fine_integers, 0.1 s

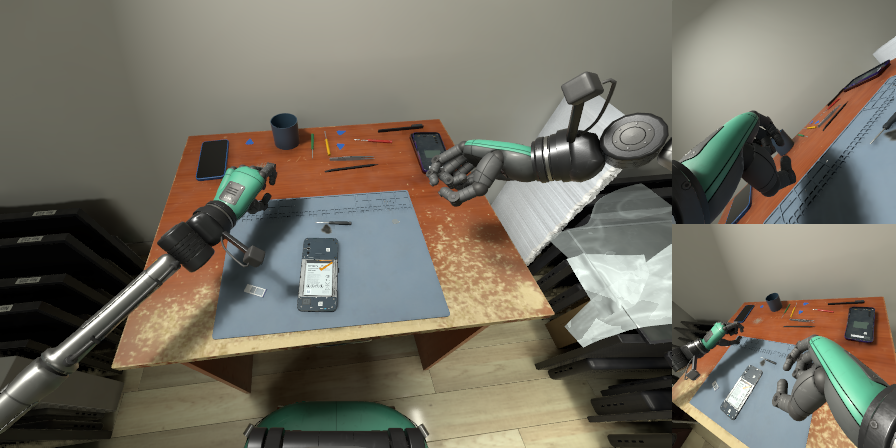R 456 -154 935, -27 73 -63, 96 21 -17, 6, tips 17 32 106, 18 62 108, 7 43 74, -10 40 66, -21 39 60. L 572 141 822, 67 -23 -71, -63 33 -70, 8, tips 17 -31 106, 18 -63 107, 7 -44 74, -10 -41 65, -21 -40 59. Base. Head 0 44. Camera 148 0 1258, 60 0 -80, 0 -100 0
45551,-15371,93520,-15155,-17408,-5246,561,1745,3191,10606,1829,6179,10768,660,4325,7368,-963,4029,6580,-2092,3907,5972,57168,14091,82243,-13648,21354,-8170,751,1727,-3086,10628,1777,-6307,10736,668,-4367,7362,-955,-4067,6549,-2095,-3958,5929,0,0,0,25,7664

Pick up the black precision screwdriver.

45558,-15370,93511,-15154,-17405,-5244,593,1747,3185,10607,1825,6176,10771,659,4342,7343,-967,4043,6527,-2093,3862,6001,56221,11578,82032,-15476,22013,-7377,438,1774,-3249,10530,1825,-6137,10689,667,-4369,7269,-959,-4074,6513,-2083,-3956,5827,0,6,4,38,7662
